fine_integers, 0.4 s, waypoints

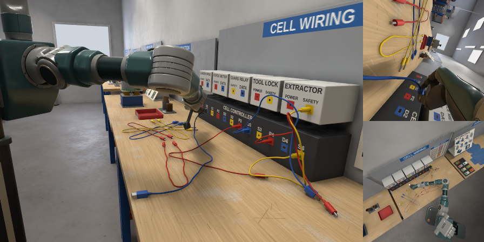R 570 -401 114, 87 -30 -39, 33 94 2, 3, tips 15 34 124, 16 58 125, 6 45 63, -10 43 56, -22 41 51. Base. Camera -406 -773 339, 87 42 -25, 44 -90 1
57043,-40142,11355,3443,19473,-1996,271,1472,3397,12406,1646,5832,12535,637,4503,6267,-1040,4336,5599,-2177,4148,5078,0,0,0

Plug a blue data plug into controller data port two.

58101,-41251,11098,4315,19536,-2392,0,1671,4895,11907,1849,4430,11934,637,4503,6167,-1016,4325,5571,-2105,4072,5129,-13,-12,0
